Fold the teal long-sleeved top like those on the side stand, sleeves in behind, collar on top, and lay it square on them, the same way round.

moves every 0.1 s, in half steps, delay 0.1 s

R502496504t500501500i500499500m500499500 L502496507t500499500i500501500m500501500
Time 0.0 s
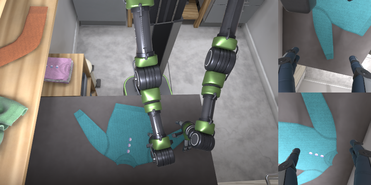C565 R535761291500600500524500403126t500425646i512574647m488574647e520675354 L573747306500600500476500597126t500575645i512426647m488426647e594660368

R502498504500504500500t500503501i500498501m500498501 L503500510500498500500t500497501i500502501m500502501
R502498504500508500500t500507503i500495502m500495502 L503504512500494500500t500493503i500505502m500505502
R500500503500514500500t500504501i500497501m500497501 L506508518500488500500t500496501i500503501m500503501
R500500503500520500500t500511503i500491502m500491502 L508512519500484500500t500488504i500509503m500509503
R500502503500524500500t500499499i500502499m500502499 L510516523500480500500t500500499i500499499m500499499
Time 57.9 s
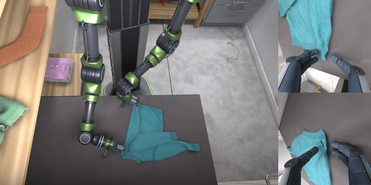C565 R491789292558581486422559519032t500475645i512524647m488524646e456704373 L508790366553584488419555519032t500525645i512476647m488476647e552707427

R440464519t500496500i500503500m500503500 L460466512505500522500t500505500i500497500m500497500
R445450518t500498500 L473454509508500532500t500501500
R453438514500500503500t500498500i500502500m500502500 L485446506510500539500t500501500i500498500m500497500
R464430513501500506500 L497442500509500540500
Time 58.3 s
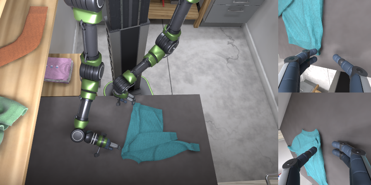C565 R482785295558580486422559519039t500471646i512528647m488527646e454705378 L501786368546588489414547520041t500530646i512473647m488473647e552707428

R471426511501500508500t500498500i500502500m500502500 L504440495507500539500i500498500m500498500
R478424508503500512500 L511438489507500533500
R479422507503500515500t500498500i500502500m500502500 L515438484506500531500t500501500i500498500m500498500
R483420505505500519500 L520438478506500528500
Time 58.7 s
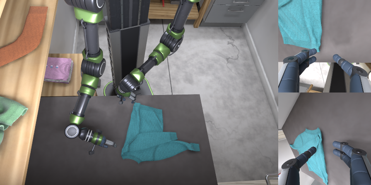C565 R476772296554583487419555519043t500469646i512530647m488529646e455707386 L501776367524597494406525522043t500531646i512471647m488471647e559708433

R491424505507500521500 L523442477506500525500
R495432503505500519500 L523450477505500519500
R500446503505500517500 L520460480503500515500
R500464503 L516474487
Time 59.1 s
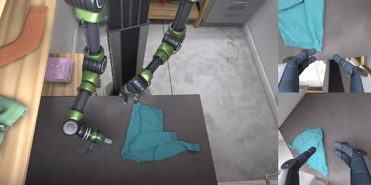C565 R474762296546588489414547521045t500468646i512531647m488530646e457707389 L503768364512599497403513523045t500531646i512470647m488469647e561708434

hold
hold
hold
hold
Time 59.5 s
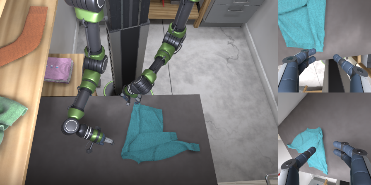C565 R474758297542590490412543521045t500468646i512531647m488530646e457707389 L505765362508600498403509523045t500531646i512470647m488469647e561708434

B500500499
B501503492
B503510479
B505517464
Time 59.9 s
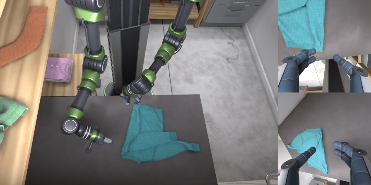C565 R471758297541590489413543524045t500468646i512531647m488530646e457707391 L504765362509600497404509525045t500531646i512470647m488469647e562708433

B507523451
B508527440
B510531431
B511533427
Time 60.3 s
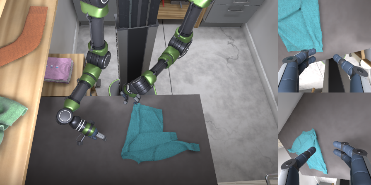C565 R460758305539590482418543538045t500468646i512531647m488530646e462707400 L504765363508600496409509541045t500531646i512470647m488469647e572708423

B511534425
R500498500 B511532428
B510529433
B509526442
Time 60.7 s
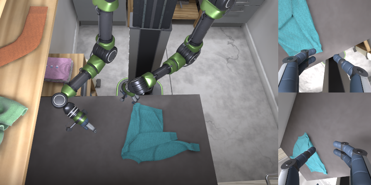C565 R449758316535590475427543553045t500468646i512531647m488530646e467707407 L502765365507600495419509557045t500531646i512470647m488469647e580708412

B506521453
B504515467
B502508482
hold
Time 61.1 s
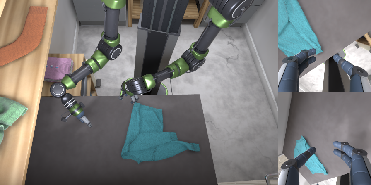C565 R443758324531590471434543562045t500468646i512531647m488530646e473707414 L502765366506600494427509567045t500531646i512470647m488469647e586708401

hold
hold
hold
hold
